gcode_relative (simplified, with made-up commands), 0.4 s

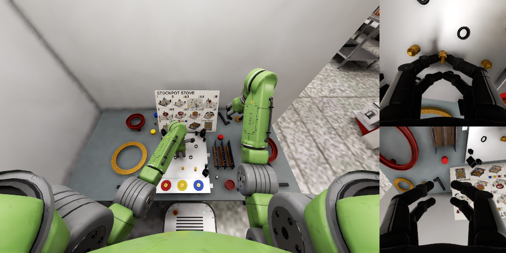R 528 -230 321, 28 -2 -96, 7 100 0, 30, tips 18 -23 146, 18 23 147, -18 23 147, -18 -23 147. L 443 60 59, 0 0 -100, -98 -19 0, 10, tips 18 13 146, 18 -14 146, -18 -6 143, -18 7 143. Base. Head 0 55. Camera 104 0 828, 57 0 -82, 0 -100 0

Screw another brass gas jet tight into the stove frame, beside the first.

T1 G91 G1 X0.1 Y0.4 Z0.0 A0.0 B0.0 C0.0 S30.0
T2 G91 G1 X13.7 Y-3.8 Z-0.4 A0.2 B-0.3 C-48.1 S0.0
